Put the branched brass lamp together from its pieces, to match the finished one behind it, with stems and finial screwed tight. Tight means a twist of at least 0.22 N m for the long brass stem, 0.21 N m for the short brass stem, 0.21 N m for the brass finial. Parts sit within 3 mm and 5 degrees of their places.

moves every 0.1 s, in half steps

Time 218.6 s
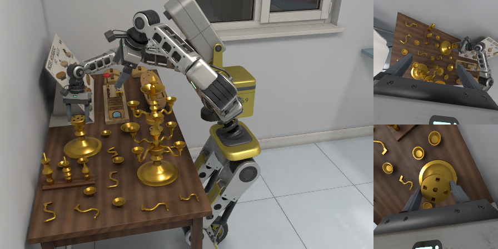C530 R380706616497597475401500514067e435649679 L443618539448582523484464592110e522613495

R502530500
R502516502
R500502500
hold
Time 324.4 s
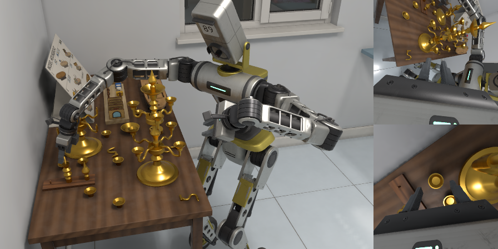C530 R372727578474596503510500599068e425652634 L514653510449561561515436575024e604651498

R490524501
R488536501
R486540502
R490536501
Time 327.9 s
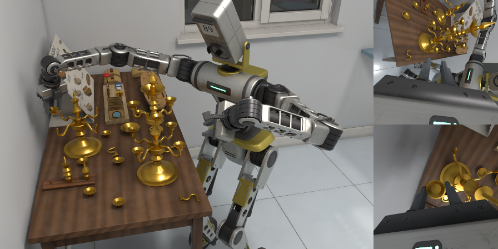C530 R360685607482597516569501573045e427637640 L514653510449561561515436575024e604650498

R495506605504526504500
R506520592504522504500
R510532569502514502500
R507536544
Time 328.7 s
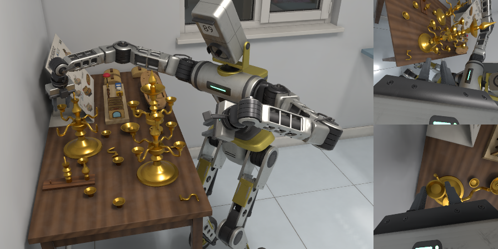C530 R361694626483596520578501563045e428641659 L514653510449561561515436575024e604650498

R500500500
hold
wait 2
R490502515498500498500
R477504529497500494500
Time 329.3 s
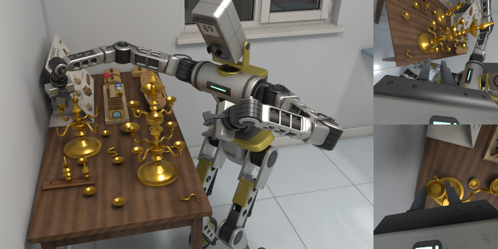C530 R360694627483597520578501563045e428641659 L514653510449561561515436575024e604650498

R477508531497500494500
R484506520498500498500
R491506511
R496508504
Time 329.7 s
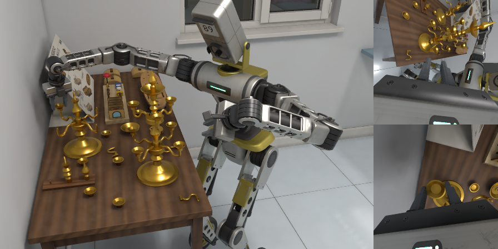C530 R356696632486597518578500563045e427643658 L514653510449561561515436575024e604650498

R498516500
R500520500
R500514500
hold
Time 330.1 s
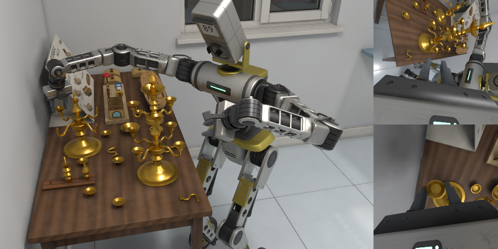C530 R356699632486597518578500563045e427644658 L514653510449561561515436575024e604650498

hold
R500502500500500498519
hold
R500502500500500500500
hold
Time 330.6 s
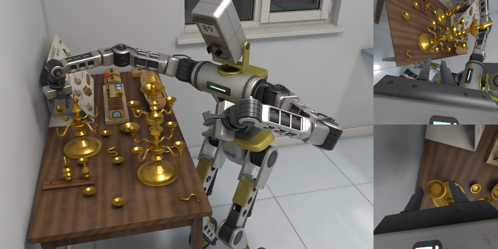C530 R356699632487597518578499563064e427644657 L514653510449561561515436575024e604650498

R500492500
R502478498
R503464490
R504456481
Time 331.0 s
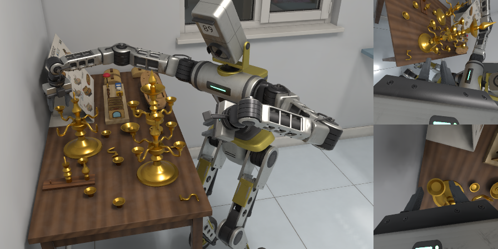C530 R357695631486597518578499563064e427642657 L514653510449561561515436575024e604650498

R504452459498502500500
R504452427494504499500
R507462403490508497500
R510478392488510497500
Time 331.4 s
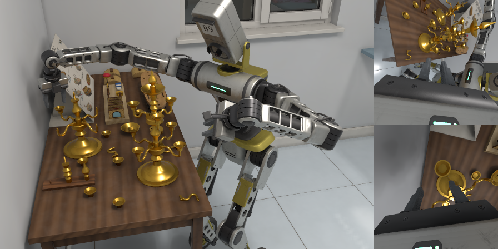C530 R358685617488598514580502560064e426639646 L514653510449561561515436575024e604650498

R518490393486510498500
R529496394486510498500
R539502397484510498500
R552510402484512498500
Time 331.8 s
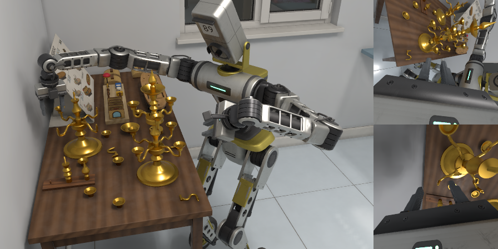C530 R364684594490599504584506554064e427638634 L514653510449561561515436575024e604650498

R563518413484512498500
R572524420483512496500
R574532425485512494500e500502514
R575540427485512492500
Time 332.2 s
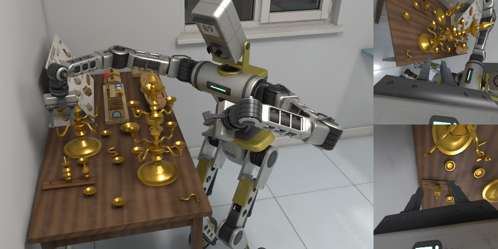C530 R378689576493600494589509545064e427639637 L514653510449561561515436575024e604650498

R571544428487512491500
R564550427487512491500
R560554423489510491500
R554558424491510491500
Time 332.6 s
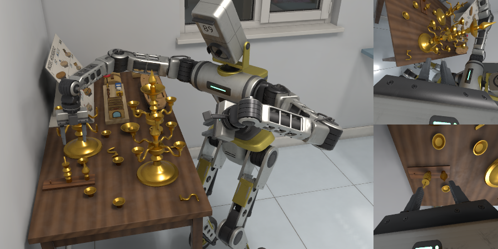C530 R393700561498599485593507536064e426642633 L514653510449561561515436575024e604651498

R550560424491510491500
R546562423491510491500
R540564425491508491500
R535564432493508493500
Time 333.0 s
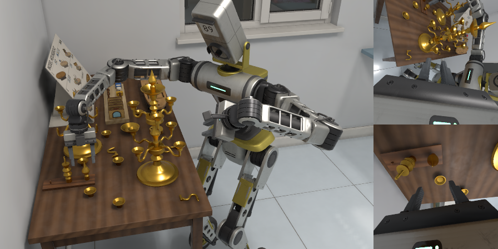C530 R402711546503598480596503529064e428649622 L514653510449561561515436575024e604650498

R526558445493506495500
R518550460494504497500
R511538475496504496500
R506524485
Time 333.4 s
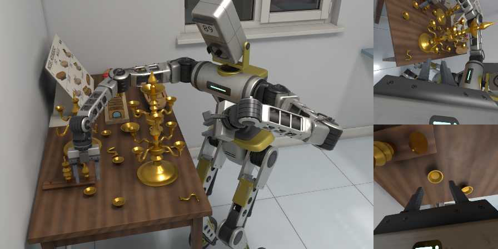C530 R407724535506597476597500525064e430656614 L514653510449561561515436575024e604650498

R501512494
R500504498
hold
hold
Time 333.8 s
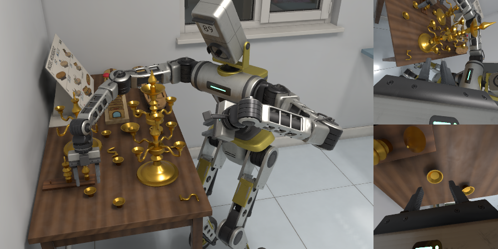C530 R407726534506597475597500525064e431657613 L514653510449561561515436575024e604650498

R500514502500500500497
R498528504
R498540504
R498544502
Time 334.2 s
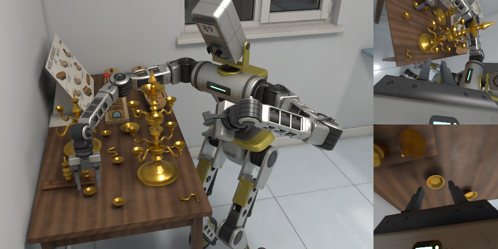C530 R407732535506597475597500525061e431660613 L514653510449561561515436575024e604651498

R500542500
R500532498
R502516498
hold
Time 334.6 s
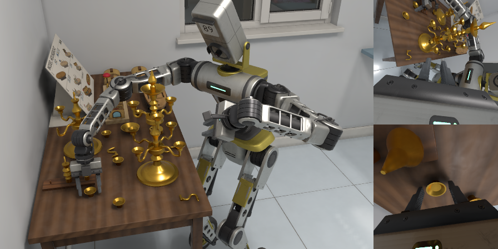C530 R407738534506597475597500525061e432663611 L514653510449561561515436575024e604651498

hold
R500500500498500500460
R500500500500500500460
R500500500500500500460
R500500500500500500490
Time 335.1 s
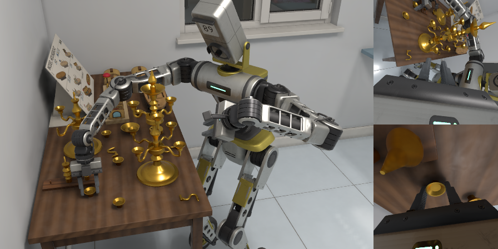C530 R407738534506597475597500525044e432663611 L514653510449561561515436575024e604651498

R500500500500500500490
R500500500500500500490
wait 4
R498488502
R498474504
R494458505
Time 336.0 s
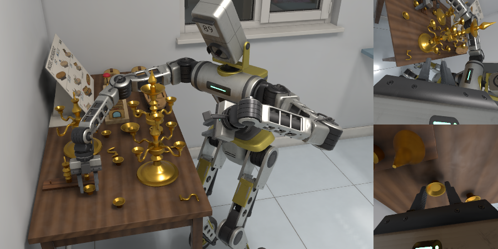C530 R407735535506597475597500525044e431662612 L514653510449561561515436575024e604651498

R491444507
R481424512
R472408519e494448519
R461402526e494454517
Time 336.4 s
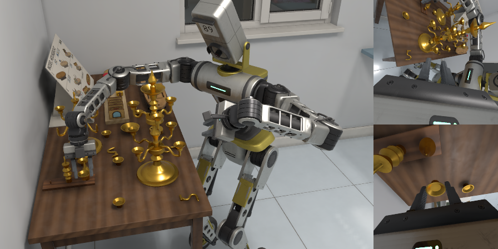C530 R402717538506597475597500525044e429654616 L514653510449561561515436575024e604651498

R455406531500500498500e498460518
R450416542e496466517
R445424550
R442438563
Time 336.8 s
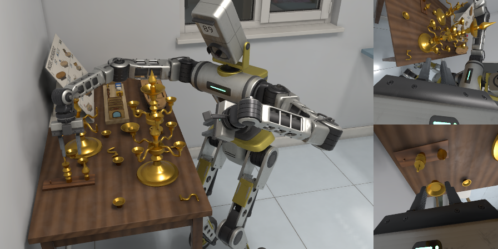C530 R391699548507596474597500525044e429646620 L514653510449561561515436575024e604651498

R440454573
R438470581
R441480585
R444486591
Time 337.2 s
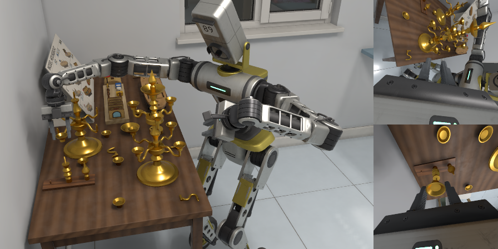C530 R380694563507596474597499525044e427644628 L514653510449561561515436575024e604651498

R448488592502500502500
R453488588
R459490581
R467498566
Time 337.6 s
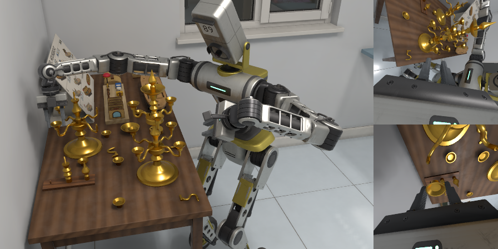C530 R368691584507597475597500525044e426644635 L514653510449561561515436575024e604651498

R477506551
R489512529
R495514511
hold
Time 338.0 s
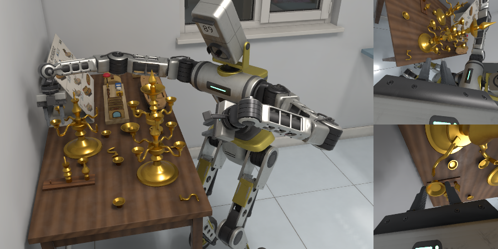C530 R366694589506597475597500525044e425646638 L514653510449561561515436575024e604651498

R500502500
hold
hold
hold
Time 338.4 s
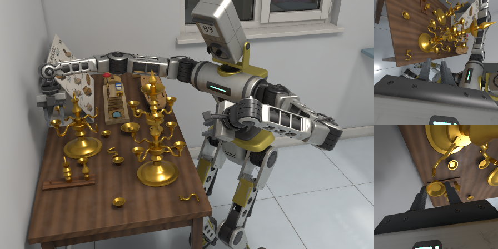C530 R366694589506597475597500525044e425646638 L514653510449561561515436575024e604651498

R495506513502502498500
R492512523504502498500
R494516519504500498500
R497514506
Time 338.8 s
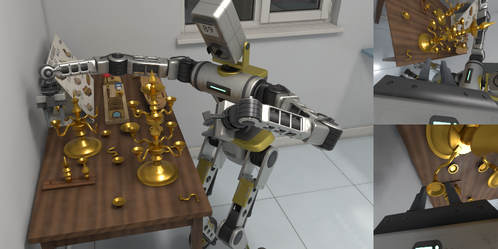C530 R365696592508597477597498524044e425647637 L514653510449561561515436575024e604651498

R500516500
R500520500
R500514500
hold
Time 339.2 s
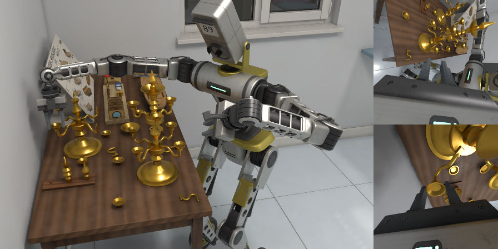C530 R365699592508597477597498524044e425648637 L514653510449561561515436575024e604651498

R500502500
hold
R500502500500500500519
hold
R500502500
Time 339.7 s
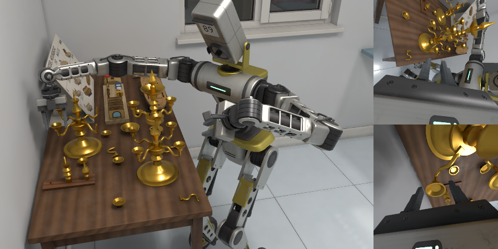C530 R365699592508597477597498524063e425649638 L514653510449561561515436575024e604651498

hold
R500498500
R498486502
R500472502
R509460493498494500500
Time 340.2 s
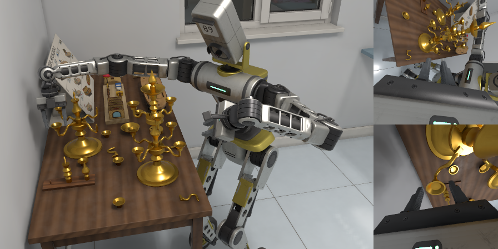C530 R365697592508597477597498524063e425647637 L514653510449561561515436575024e604651498

R522458483496486502500
R540468461493462507500
R558484445489440509500
R563498437485430512500
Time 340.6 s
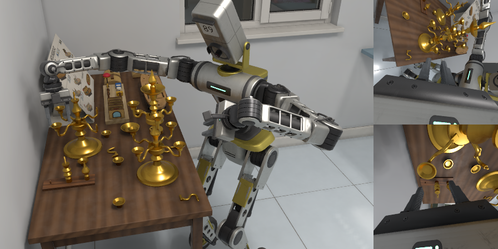C530 R373690585510596475587504549063e425644642 L514653510449561561515436575024e604651498

R560506439483428512500
R556512444481428514500
R554516446479428514500
R553516450480430516500e498506502
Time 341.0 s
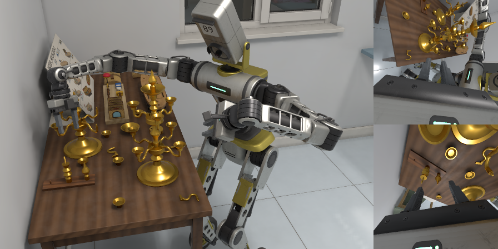C530 R385692573515594469549520585063e425647644 L514653510449561561515436575024e604651498

R551516450480430518500
R549516450478432519500
R547520453478432519500
R547522455476432521500
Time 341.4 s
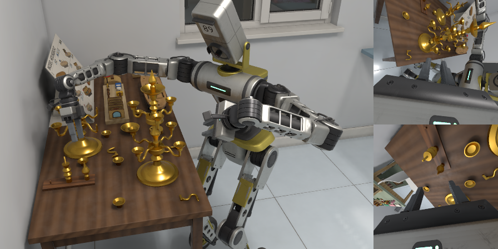C530 R396696562520591463498538593063e425649643 L514653510449561561515436575024e604651498

R547522453476432521500
R545522455474434523500
R545524455472434523500
R544526457473434525500
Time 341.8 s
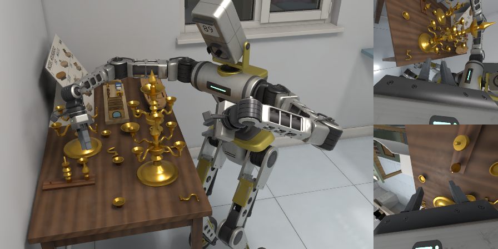C530 R406701552525587458448549570063e424654640 L514653510449561561515436575024e604651498

R543528455473436525500
R545530455471436527500
R545532455471436527500
R545532455469438530500
